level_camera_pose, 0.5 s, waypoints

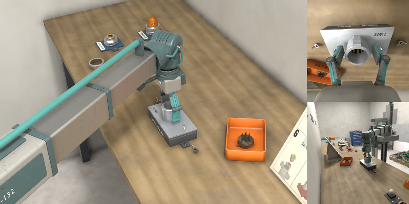R -14 908 1240, 0 100 0, -38 0 93, 70. Base. Camera 971, -4 57 82, 100 7 0
R497727560500600500462500593070 B500500500

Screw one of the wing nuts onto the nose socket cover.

R497721559500600500463500593070
